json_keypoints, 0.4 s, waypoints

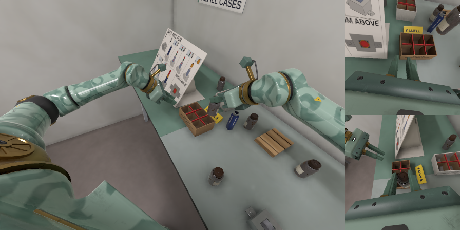R 561 107 1039, 34 67 -66, 90 -44 1, 29. L 543 288 960, 50 -49 -71, -70 -72 0, 20. Base. Camera 139 42 1364, 59 36 -73, 52 -85 0
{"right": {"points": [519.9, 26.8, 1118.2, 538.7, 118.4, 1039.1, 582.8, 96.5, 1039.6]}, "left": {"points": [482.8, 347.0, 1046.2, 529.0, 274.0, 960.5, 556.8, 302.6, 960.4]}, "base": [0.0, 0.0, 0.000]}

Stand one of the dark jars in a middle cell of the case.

{"right": {"points": [518.1, 103.2, 1084.6, 541.2, 191.3, 1005.8, 560.1, 184.2, 1006.1]}, "left": {"points": [482.6, 346.9, 1046.2, 528.7, 273.8, 960.7, 556.6, 302.4, 960.5]}, "base": [0.1, 0.0, 0.000]}
